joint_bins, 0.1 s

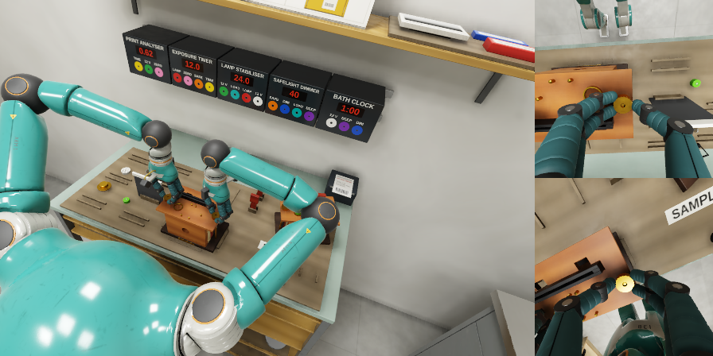R joints 119 58 -58 120 110 -103 -154, 387 -86 152, 1 -1 -100, -40 -92 0, 20, tips 0 -19 145, 12 17 147, -12 18 146. L joints 155 62 -104 120 -56 75 162, 387 83 152, 0 0 -100, 12 99 0, 19, tips 0 19 145, 12 -17 147, -12 -17 147. Torso joints 380. Base. Camera -101 -327 823, 72 15 -68, 32 -94 13

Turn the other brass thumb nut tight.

128 128 128 128 128 128 128 5 128 128 128 128 128 128 128 128 128 128 128 128 128 128 128 128 3 128 126 127 128 129 128 128 129 128 128 128 128 128
